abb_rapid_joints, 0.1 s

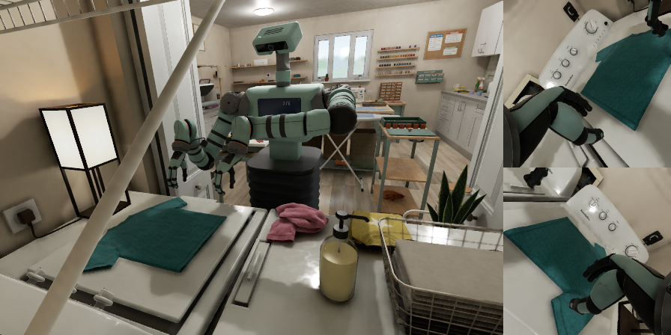R joints 20 24 4 125 70 -130 62, 439 -276 117, 0 0 -100, 100 3 0, 43, tips 13 12 104, 18 67 105, 4 68 105. L joints 85 27 -77 97 76 -90 105, 479 -59 138, 0 0 -100, -96 26 0, 35, tips 13 -15 104, 18 -63 105, 4 -63 105. Torso joints 342. Base. Camera 1094 303 470, -86 -38 -35, -38 92 -6
T_ROB_R: MoveAbsJ [19.5,24.2,3.8,125.4,70.3,-130.5,61.6], vmax, fine, tool0;
T_ROB_R: g_MoveTo 43.5;
T_ROB_R: Set_thumb [12.8,11.6,104.2];
T_ROB_R: Set_index [17.5,67.5,105.2];
T_ROB_R: Set_middle [3.5,68.0,104.9];
T_ROB_L: MoveAbsJ [85.1,26.7,-76.7,97.4,75.6,-90.2,104.7], vmax, fine, tool0;
T_ROB_L: g_MoveTo 35.0;
T_ROB_L: Set_thumb [12.8,-15.4,104.3];
T_ROB_L: Set_index [17.6,-63.2,105.1];
T_ROB_L: Set_middle [3.5,-63.0,104.8];
Set_torso [341.9];
Set_base [0.0,0.0,0.0];

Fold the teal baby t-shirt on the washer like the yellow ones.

T_ROB_R: MoveAbsJ [18.6,24.3,3.7,125.4,69.1,-128.9,60.3], vmax, fine, tool0;
T_ROB_R: g_MoveTo 35.6;
T_ROB_R: Set_thumb [12.8,16.1,104.2];
T_ROB_R: Set_index [17.5,63.0,105.3];
T_ROB_R: Set_middle [3.5,63.5,104.9];
T_ROB_L: MoveAbsJ [84.5,26.0,-77.1,96.8,74.7,-90.0,105.0], vmax, fine, tool0;
T_ROB_L: g_MoveTo 28.0;
T_ROB_L: Set_thumb [12.8,-19.9,104.3];
T_ROB_L: Set_index [17.6,-59.1,105.1];
T_ROB_L: Set_middle [3.5,-59.5,104.8];
Set_base [0.1,0.0,0.0];
